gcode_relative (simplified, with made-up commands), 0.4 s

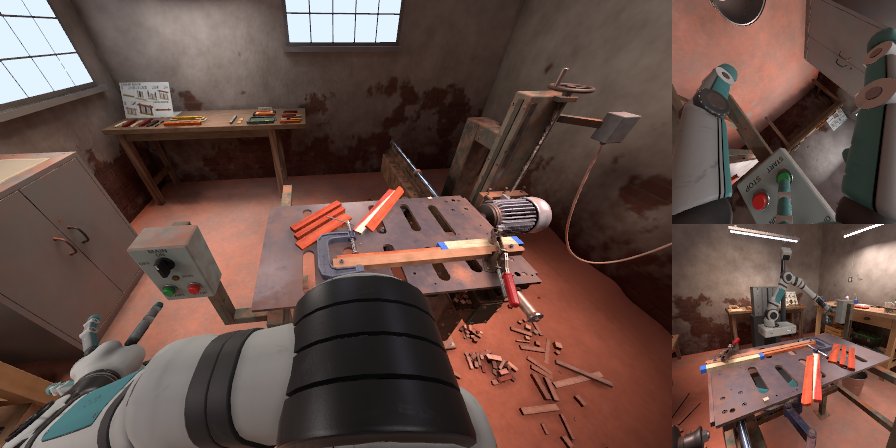R 290 592 104, 71 37 -60, 64 2 77, 158, tips 0 -90 146, 113 -36 129, 53 73 146, -53 73 146, -113 -37 129. Base. Head -7 40. Camera 24 179 630, 76 -10 -64, -12 -99 0

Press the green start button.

G91 G1 X1.9 Y-1.6 Z0.2 A0.0 B0.0 C0.0 S157.8
